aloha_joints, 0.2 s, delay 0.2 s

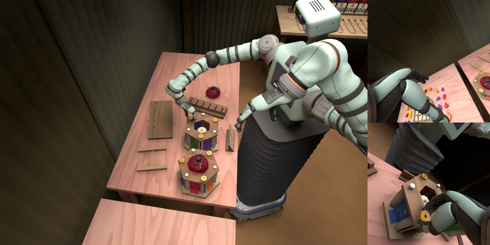R joints 59 40 -57 66 140 -106 -63, 469 -159 1023, 1 1 -100, -61 79 0, 20, tips 13 21 104, 20 54 105, 6 53 105. L joints 119 86 -68 86 141 -123 72, 421 344 1529, 0 0 -100, -100 0 0, 81, tips 13 10 103, 18 -89 104, 3 -90 105. Torso joints 410. Base. Camera 684 683 1987, -13 -64 -76, -97 24 -3
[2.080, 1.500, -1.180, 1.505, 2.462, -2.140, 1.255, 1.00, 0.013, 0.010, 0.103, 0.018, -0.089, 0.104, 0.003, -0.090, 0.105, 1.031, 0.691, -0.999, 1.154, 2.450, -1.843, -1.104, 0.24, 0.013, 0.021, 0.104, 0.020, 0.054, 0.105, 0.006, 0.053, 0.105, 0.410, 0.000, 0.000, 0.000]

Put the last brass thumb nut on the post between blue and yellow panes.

[2.080, 1.499, -1.180, 1.503, 2.461, -2.140, 1.255, 1.00, 0.013, 0.010, 0.103, 0.018, -0.089, 0.104, 0.003, -0.090, 0.105, 0.848, 0.920, -0.952, 1.589, 1.954, -1.138, -0.455, 0.06, 0.013, 0.031, 0.102, 0.020, 0.051, 0.104, 0.005, 0.045, 0.102, 0.410, 0.000, 0.000, 0.000]
